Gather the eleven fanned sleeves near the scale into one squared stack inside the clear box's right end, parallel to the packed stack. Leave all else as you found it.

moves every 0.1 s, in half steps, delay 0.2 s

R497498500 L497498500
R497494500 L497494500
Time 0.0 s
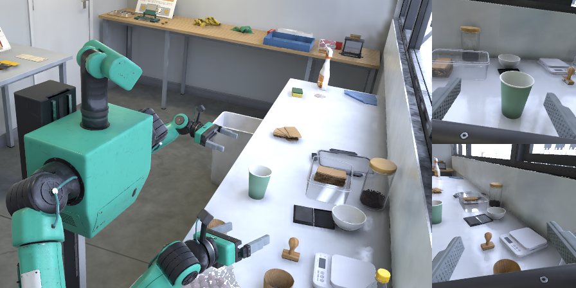C526 R539666473573506568567472431110e438729413 L537690644589506454454508412110e414736643

R497486500e500488500 L498486501e500488500
R498474501e498474501 L498474501e502474499
R498460501e498462501 L497462500e500462497
R497450500e504454499 L497452500e500456503
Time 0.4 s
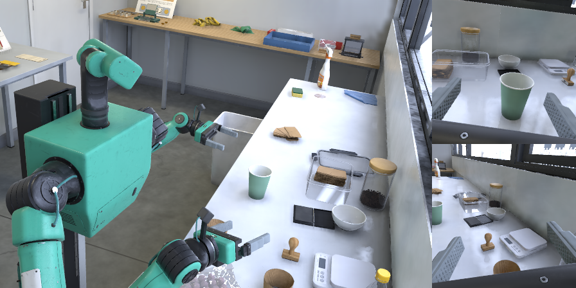C526 R539664473573507568567472431110e438728413 L537688644589506454454508412110e414735643

R497444500e506452498 L497444500e502452509
R497448500e506452498 L497446500e502454509
R498456501e500458500 L498456501e501458502
R497460500e498460501 L498460501e500460497
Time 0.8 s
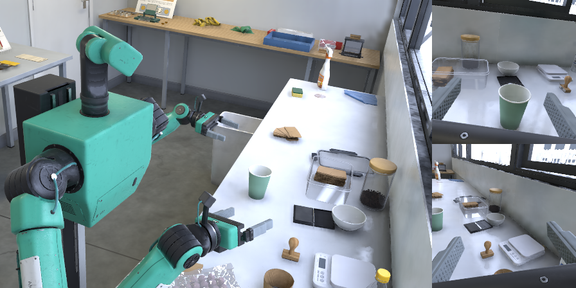C526 R539654473573506568567472431110e439718412 L537678644589507454454508412110e414726644

R497458500e498458501 L497458500e500458500
R497456500e500458500 L497456500e500458500
R497456500e500458500 L497456500e500458500
R498458501e500458500 L498456501e500458500
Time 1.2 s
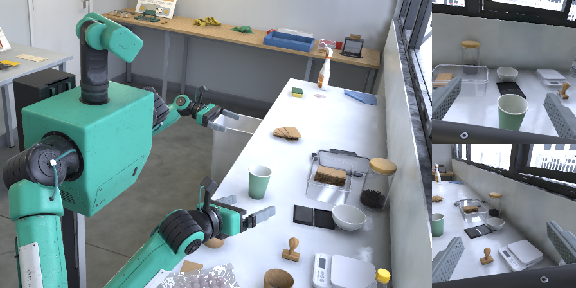C526 R539645473573507568567472431110e439709412 L537669644589507454454508412110e414717644

R498456501e500458500 L497456500e501458502
R497458500e500460500 L497458500e500460500
R497460500e498462501 L497460500e500460500
R497458500e498460501 L498460501e500460500
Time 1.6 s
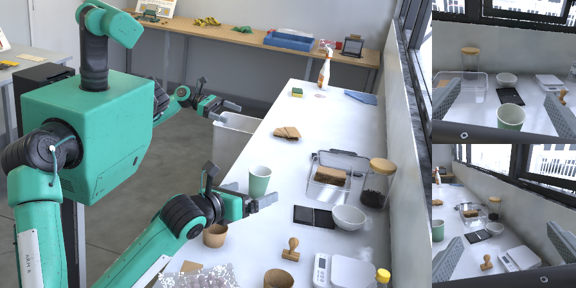C526 R539636473573506568567472431110e439700412 L537660644589507454454508412110e414708644

R497460500e498460501 L498460501e500460497
R497466500e493464503 L497466500e499462493
R497478500e493476503 L497478500e498474491
hold
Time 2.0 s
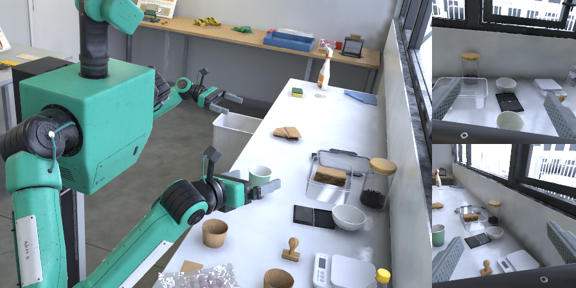C526 R539628473573507568567472431110e439692412 L537652644589506454454508412110e414699644

hold
R498498501
hold
hold
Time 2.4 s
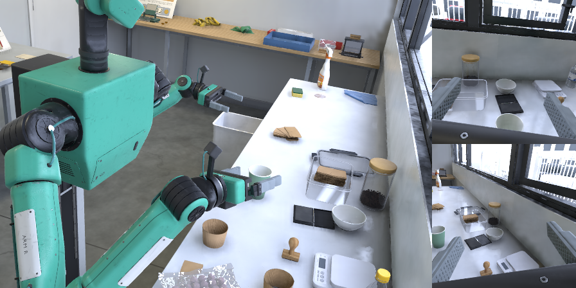C526 R539626473573506568567472431110e437689413 L537650644589506454454508412110e414696642

hold
B500504501
B500509503
L500500503 B500514505
B500520507
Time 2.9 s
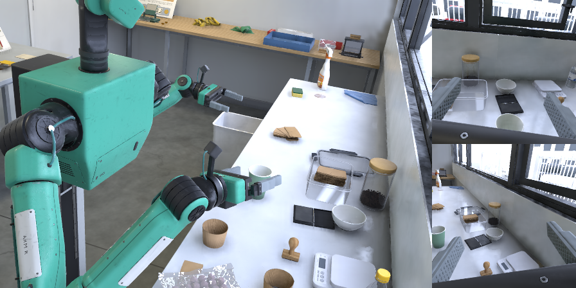C526 R539626473573506568567472431110e438689413 L537650644589506454454508412110e414696643

B500526509
B500531511
B499536512
B499541514
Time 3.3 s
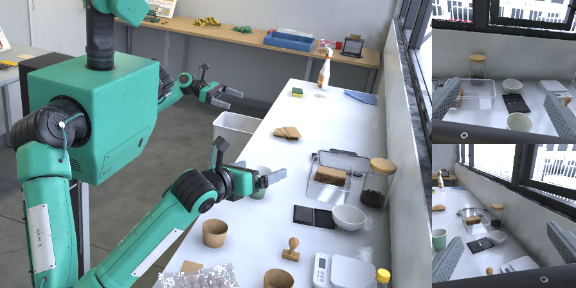C526 R544626483572506569568472432110e444689421 L539650654590506456456508411110e415696650

B499545516
B500549518
B499554519
B499558520
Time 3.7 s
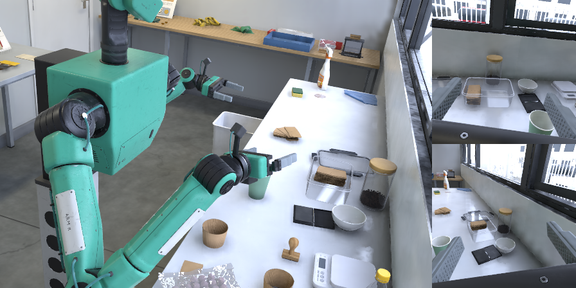C526 R553626504569506572571472435110e456689438 L540650675591506460459508409110e418696666

B499561521
B499564522
B499568523
B499570524
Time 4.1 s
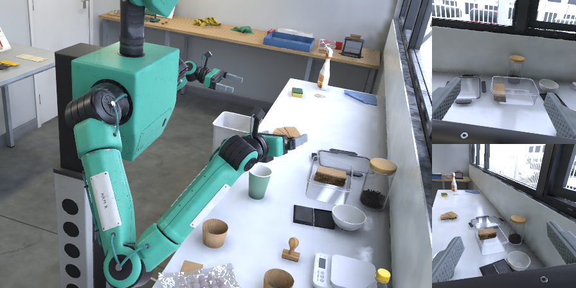C526 R565626534564506576575472439110e471689463 L542650704594506465465508407110e420696688

B498572525
B498573526
B498575526
B498575526
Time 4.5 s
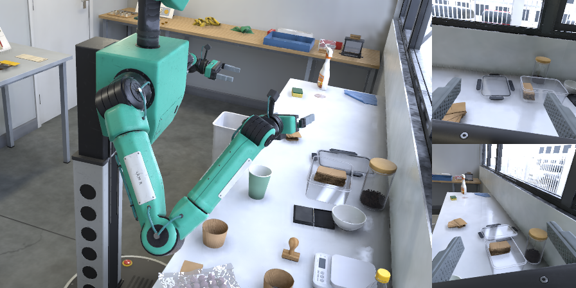C526 R577626572559507581579472445110e488689494 L542650740596507472472508404110e421696715

B498576526
B499576526
B499575526
B498574526
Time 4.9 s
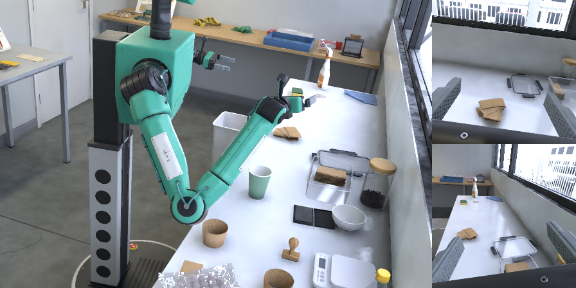C526 R586626614552507585583472451110e504689529 L538650779598506479479508403110e420696744

B498573526
B498571525
B499569524
B499567523
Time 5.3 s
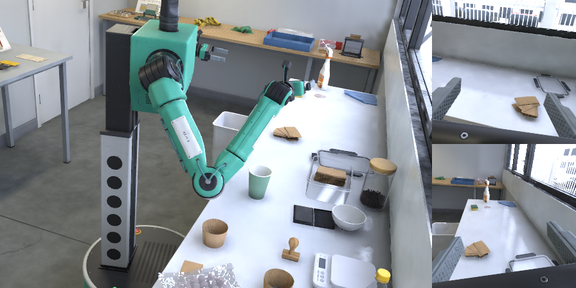C526 R593626657546507589586472458110e517689566 L532650817599506487487508401110e416696773

B499564522
B499560521
B499557520
B499553518
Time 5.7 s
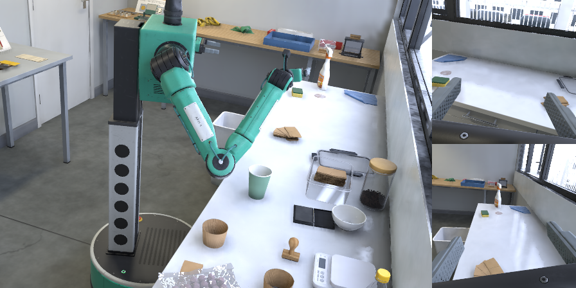C526 R595626695539507592589472464110e527689599 L524650851600507494493508401110e412696799

B499549517
B499544515
B499540514
B500535512
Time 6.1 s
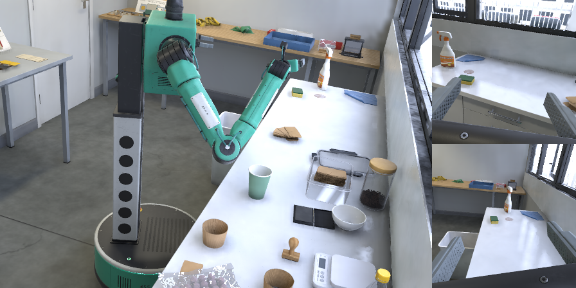C526 R595626726534507594591472469110e532689626 L515650878600506500499508400110e406696820

B500529510
B500524508
B500519507
B500513505
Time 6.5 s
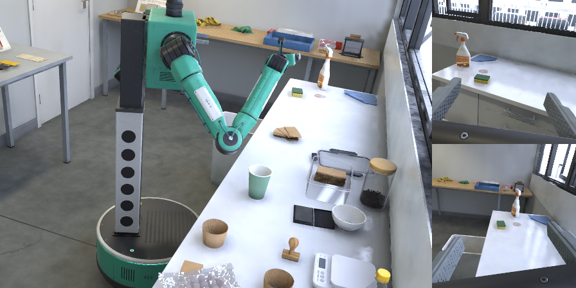C526 R595626747531507595592472472110e535689644 L509650895600506503503508400110e402696833

B500507503
hold
hold
hold
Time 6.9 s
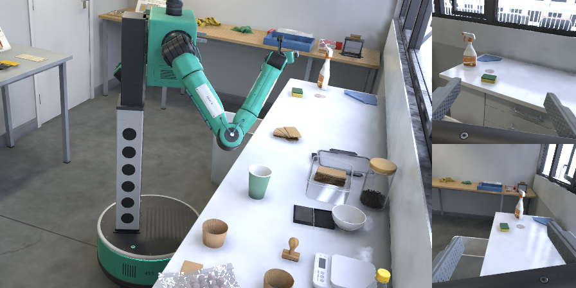C526 R594626755529507595592472474110e536689651 L506650902600506505504508400110e400696838

hold
hold
R499506498498504504500
R500514497497508505500
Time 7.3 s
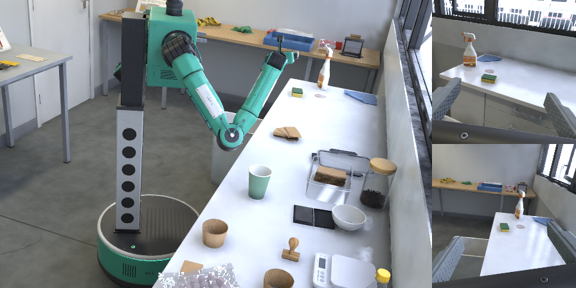C526 R594626754529506595592472474110e536689651 L506650901600506505504508400110e400696838

R503524495493514511500
R503534495491520515500
R503544495489524519500
R505548493488526520500
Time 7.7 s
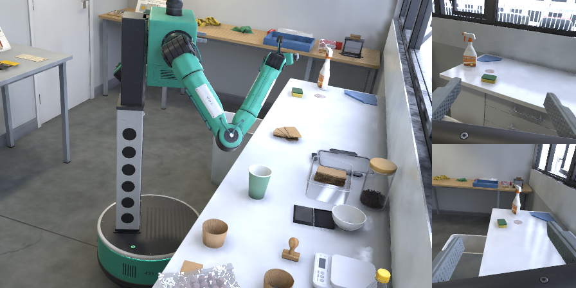C526 R595629754534511593592476469110e535689650 L506650901600506505504508400110e400696838

R507550492486528521500
R507550492486528521500
R505550493488528520500
R504550492489528522500
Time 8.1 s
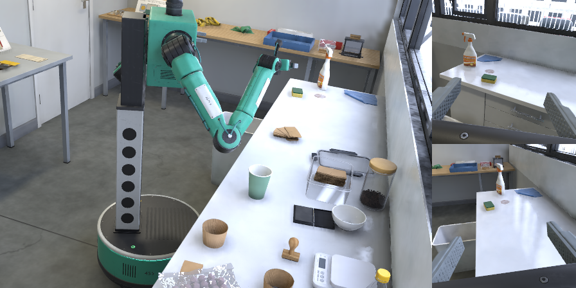C526 R597639753549524584587486454110e533690650 L506650901600506505504508400110e400696838

R502548490489528522500
R504548489486526521500
R504548489486526521500
R502548490486528521500
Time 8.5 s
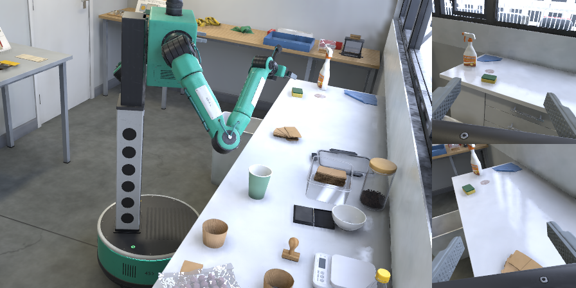C526 R598650751559539570578494437110e533693653 L506650901600506505504508400110e400696838

R502550490488528520500
R501550492488528520500
R500550490486528521500
R500546490486526521500
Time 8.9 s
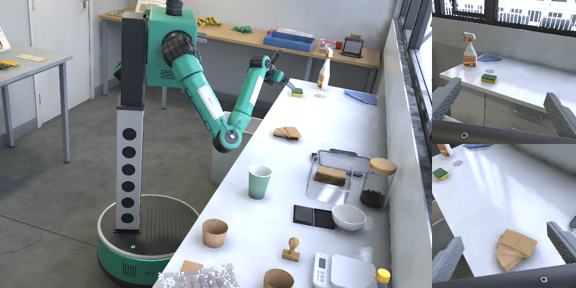C526 R599661749565555553564499423110e534694658 L506650901600506505504508400110e400696838

R500540490489522519500e515494516
R501534492493520516500e520484499
R500528490493516513500e521480494
R497520493493512511500e516484495
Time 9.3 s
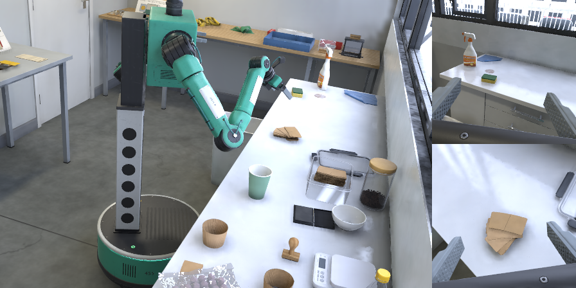C526 R600671748564568536549500413110e537695663 L506650902600506505504508400110e400696838

R497510497e509490498
R499502498498502501500e504496499
hold
hold
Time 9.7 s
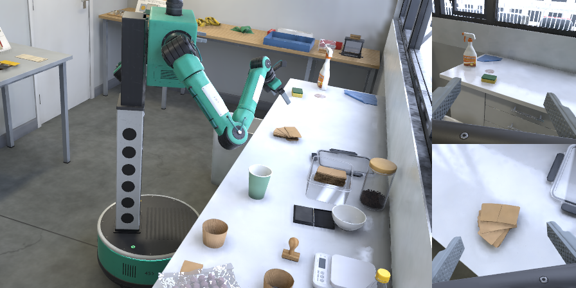C526 R600676747561574527541500409110e540692662 L506650902600506505504508400110e400696838

hold
hold
hold
R496498498
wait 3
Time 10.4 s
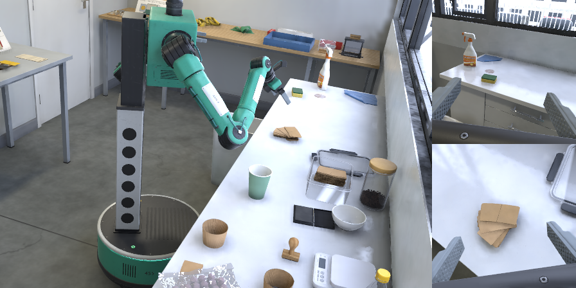C526 R600676747561574527540500409110e540692662 L506650902600506505504508400110e400696838

R501502502498496501500e507490492
R505508503495490504497e512482486
R511516507491484505500e514480489
R513522510488478507497
